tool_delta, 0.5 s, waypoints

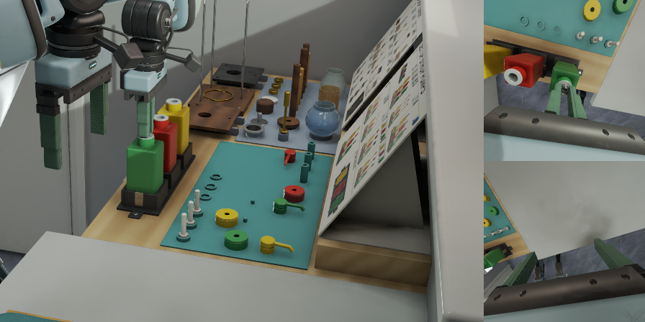R -187 409 894, 0 100 0, -30 0 -95, 110. L -144 562 1305, 0 100 0, -20 0 -98, 14. Base. Camera 717, 3 43 90, 100 -6 0

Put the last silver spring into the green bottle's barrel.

R500500500 L500500501500500500511 B500500500
